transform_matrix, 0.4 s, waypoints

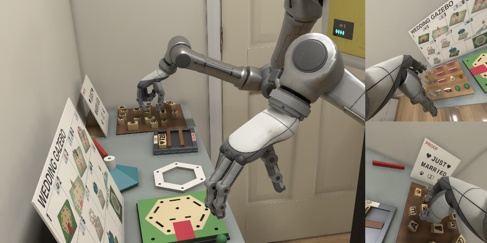R 433 -601 72, 4 7 -100, 82 -58 -1, 17, tips 15 27 134, 16 75 135, 6 47 80, -11 43 71. L 552 200 218, 0 0 -100, -100 0 0, 104, tips 9 10 133, 25 -112 135, 6 -113 135, -11 -113 131. Base. Camera 866 688 596, -36 -84 -39, -91 41 -5
right matrix: 0.575 0.817 0.039 0.433 0.815 -0.576 0.069 -0.601 0.079 -0.007 -0.997 0.072; gripper: 0.017; thumb: 0.015 0.027 0.134; index: 0.016 0.075 0.135; middle: 0.006 0.047 0.080; ring: -0.011 0.043 0.071
left matrix: 0.000 -1.000 -0.002 0.552 -1.000 0.000 -0.001 0.200 0.001 0.002 -1.000 0.218; gripper: 0.104; thumb: 0.009 0.010 0.133; index: 0.025 -0.112 0.135; middle: 0.006 -0.113 0.135; ring: -0.011 -0.113 0.131
base: 0.000 0.000 0.000

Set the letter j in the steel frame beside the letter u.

right matrix: 0.672 0.741 0.002 0.422 0.741 -0.672 0.004 -0.677 0.005 -0.001 -1.000 0.066; thumb: 0.015 0.028 0.134; index: 0.016 0.074 0.135
left matrix: 0.000 -1.000 -0.001 0.552 -1.000 0.000 -0.001 0.200 0.001 0.001 -1.000 0.218
